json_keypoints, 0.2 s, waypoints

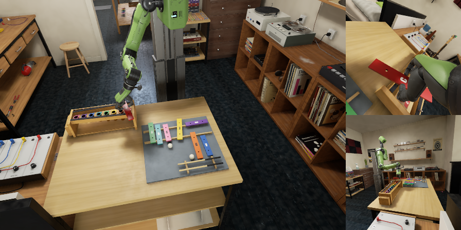R 456 -453 168, -3 8 -100, 13 -99 -9, 16, tips 16 25 107, 17 67 108, 6 45 62, -11 43 56. Base. Camera 1458 -466 981, -70 22 -68, 32 95 -3
{"arm": {"points": [459.5, -462.7, 287.8, 453.4, -434.9, 169.8, 458.0, -470.9, 166.7], "thumb": [16.0, 24.8, 107.3], "index": [17.2, 67.3, 108.0], "middle": [6.4, 45.3, 62.3], "ring": [-10.7, 42.8, 55.7]}, "base": [0.0, 0.0, 0.000]}

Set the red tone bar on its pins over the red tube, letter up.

{"arm": {"points": [426.5, -455.4, 287.9, 428.5, -436.0, 169.0, 428.3, -457.3, 167.5], "thumb": [16.6, 34.9, 103.2], "index": [19.1, 56.4, 103.0], "middle": [6.4, 44.6, 63.0], "ring": [-10.8, 42.8, 55.6]}, "base": [-0.1, 0.0, 0.000]}
